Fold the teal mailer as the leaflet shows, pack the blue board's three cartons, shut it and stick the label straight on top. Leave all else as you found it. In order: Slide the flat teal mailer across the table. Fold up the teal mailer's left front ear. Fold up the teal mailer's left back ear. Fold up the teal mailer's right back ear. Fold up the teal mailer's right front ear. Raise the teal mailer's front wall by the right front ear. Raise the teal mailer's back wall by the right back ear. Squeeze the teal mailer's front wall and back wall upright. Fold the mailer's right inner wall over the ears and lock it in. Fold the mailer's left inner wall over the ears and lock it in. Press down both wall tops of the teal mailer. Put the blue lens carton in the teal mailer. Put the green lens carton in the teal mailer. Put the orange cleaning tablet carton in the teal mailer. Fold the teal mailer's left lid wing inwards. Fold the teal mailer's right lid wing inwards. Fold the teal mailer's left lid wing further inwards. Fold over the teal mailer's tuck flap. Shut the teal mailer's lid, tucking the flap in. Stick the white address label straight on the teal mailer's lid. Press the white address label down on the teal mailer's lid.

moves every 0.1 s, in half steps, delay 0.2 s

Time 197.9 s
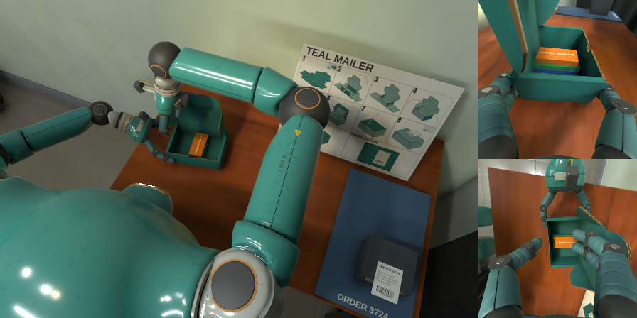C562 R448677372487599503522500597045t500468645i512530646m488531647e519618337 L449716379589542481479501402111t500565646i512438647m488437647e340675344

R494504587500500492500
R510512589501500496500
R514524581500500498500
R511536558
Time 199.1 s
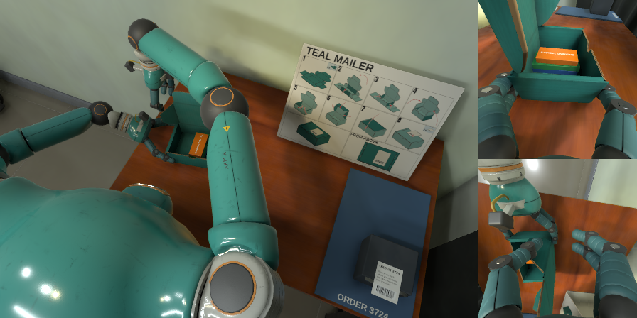C562 R443687397496600501522500597045t500468645i512530646m488531647e496625340 L449716379589542481479501402111t500565646i512438647m488437647e340675344

R535502465t500505500i500496500m500495500
R536500476t500505500i500496500m500495500
R538500488498500500500t500504500i500496500m500495500
R535500498t500504500i500496500m500495500
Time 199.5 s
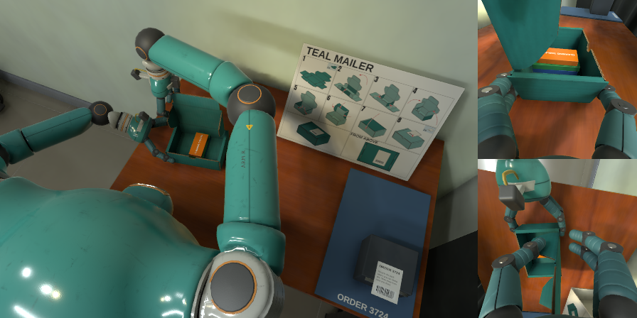C562 R450687389496600501522500597033t500475645i512525646m488525647e510623339 L449716379589542481479501402111t500565646i512438647m488437647e340675344

R528500504t500504500i500496500m500495500
R517500508t500499500i500496500m500495500
R510500509i500496500m500495500
R505500505t500498500i500496500m500495500
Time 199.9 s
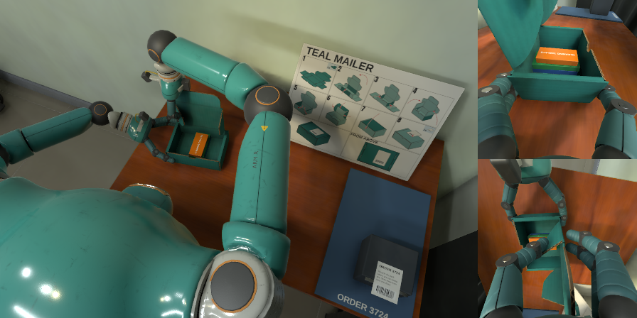C562 R456687389496600501522500597024t500479645i512520646m488519647e514623339 L449716379589542481479501402111t500565646i512438647m488437647e340675344

R503500505i500496500m500495500
Ri500496500m500495500
Ri500496500m500495500
Ri500496500m500495500
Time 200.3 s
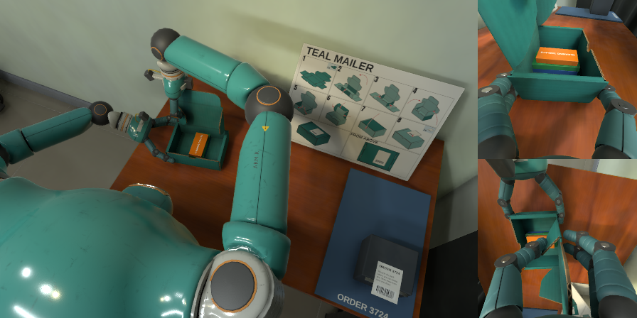C562 R457687390496600500522500597022t500476646i512516646m488513647e514623339 L449716379589542481479501402111t500565646i512438647m488437647e340675344

Ri500496500m500499500
Ri500496501
Ri500496500
Ri500495500
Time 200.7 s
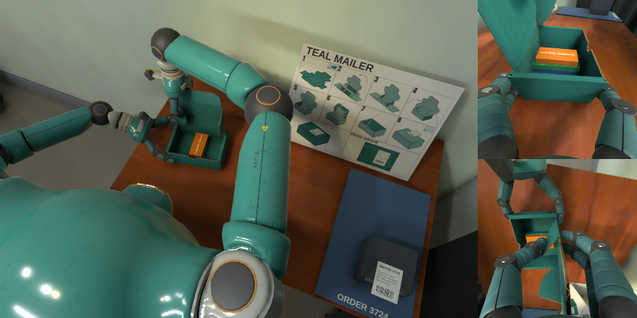C562 R457687390496600501522500597019t500475646i512512646m488511647e514623339 L449716379589542481479501402111t500565646i512438647m488437647e340675344

Rt500507498i500496498m500495498
Rt500518493i500489494m500487494
Rt500527488i500482490m500480490
R500500500t500525488i500481490m500480490
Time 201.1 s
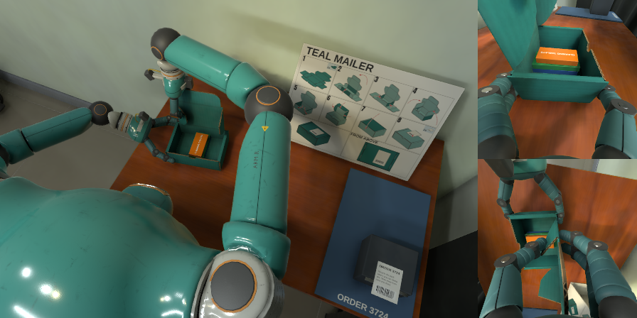C562 R457687390497600501522500597016t500477645i512509647m488510646e514623339 L449716379589542481479501402111t500565646i512438647m488437647e340675344

Rt500513495i500487494m500487494
Rt500510497i500489496m500489496
Rt500511496
Rt500512495i500489495m500488495
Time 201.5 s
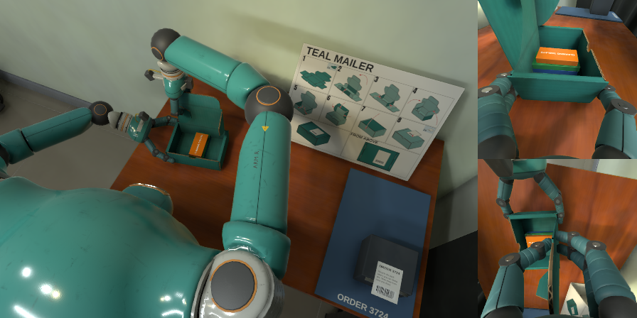C562 R457687390497600501522500597001t500486643i512504644m488504644e514623339 L449716379589542481479501402111t500565646i512438647m488437647e340675344

hold
Rt500514494i500488494m500487494
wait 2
R498500501t500507497i500494497m500494497
R496500501t500501500i500501500m500500499
R494500501t500499500i500502500m500502500
R492500500t500497500i500503500m500503500
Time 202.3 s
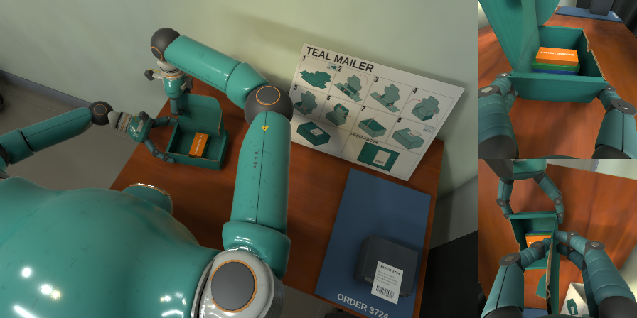C562 R457687390497600501522500597002t500485643i512504645m488504645e514623339 L449716379589542482479501402111t500565646i512438647m488437647e340675344

R488502499t500496500i500503500m500503500
R484502498t500491500i500513500m500512500
R478500499t500485501i500522501m500521500
R473500500t500484501i500520501m500522500
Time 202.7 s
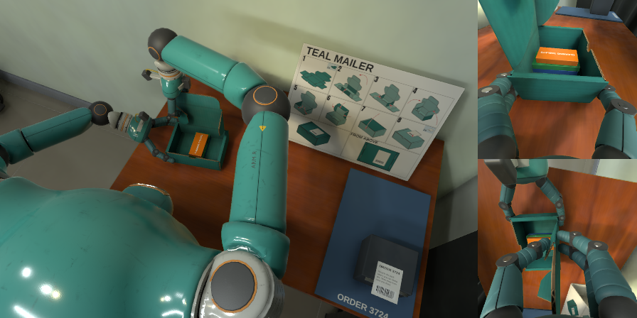C562 R455687390496600500522500597014t500479644i512510645m488509646e512624339 L449716379589542482479501402111t500565646i512438647m488437647e340675344

R470498505t500489501i500511501m500512501
R465494510t500498501m500503501
R465486519t500504500i500499500
R467476525t500507500
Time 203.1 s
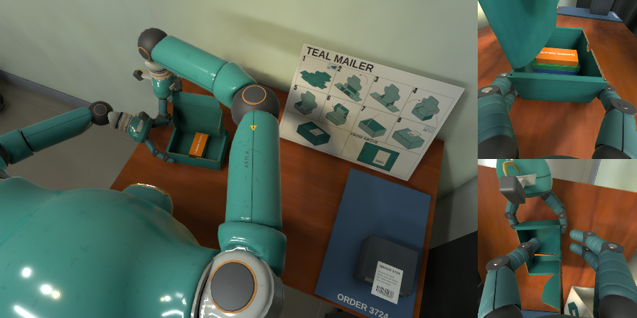C562 R448687391496600500522500597046t500464645i512527646m488528646e505624340 L449716379589542482479501402111t500565646i512438647m488437647e340675344

R479458520t500506500
R490442508
R496422501t500502500e497452497
R500414500501500504500e507448497
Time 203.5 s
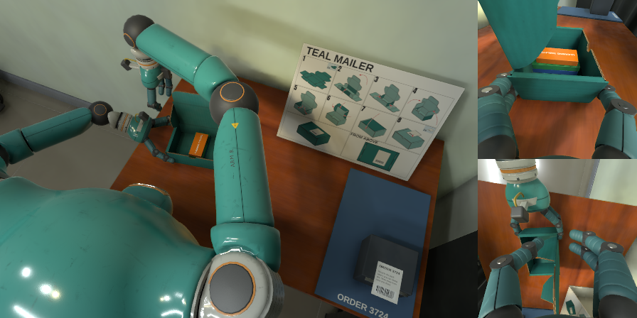C562 R443678394496600500522500597038t500471645i512526646m488526647e497620340 L449716379589542482479501402111t500565646i512438647m488437647e340675344

R512430501505500515500e546466496
R529458500508500528500
R541478501508500535500
R541490501508500537500
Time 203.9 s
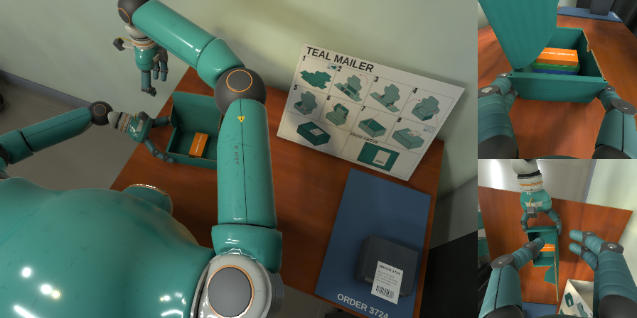C562 R445664394486599504522500597038t500472645i512526646m488526647e507613339 L449716379589542481479501402111t500565646i512438647m488437647e340675344

R537494500508500537500
R536496502509500539500
R536498502510500537500
R534502502510500537500
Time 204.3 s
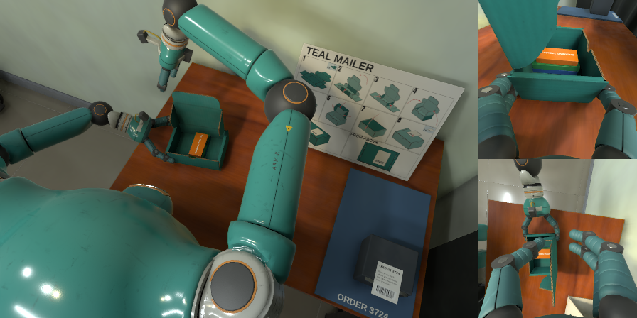C562 R453661394459591510522500597038t500472645i512526646m488526647e528620335 L449716379589542482479501402111t500565646i512438647m488437647e340675344

R531502501510498537500
R528504502510498535500
R526504502510498535500e545552463
R524506501512498536500
